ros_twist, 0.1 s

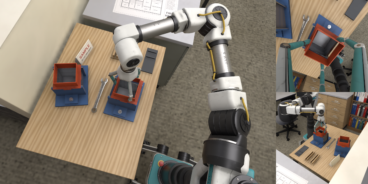R 457 -304 163, 0 -1 -100, -100 -4 0, 109, tips 0 -51 199, 56 34 200, -56 34 200. Base. Camera 374 27 987, 2 -37 -93, -95 -31 10

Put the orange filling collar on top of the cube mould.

twist: {linear: {x: 0.000, y: 0.000, z: 0.000}, angular: {x: 0.00, y: 0.00, z: 0.00}}
gripper: {position: 0.094}
thumb: {thumb_x: 0.000, thumb_y: -0.010, thumb_z: -0.001}
index: {index_x: 0.030, index_y: 0.011, index_z: 0.009}
middle: {middle_x: -0.015, middle_y: 0.000, middle_z: 0.010}
cmd_vel: {linear: {x: 0.000, y: 0.000}, angular: {z: 0.00}}
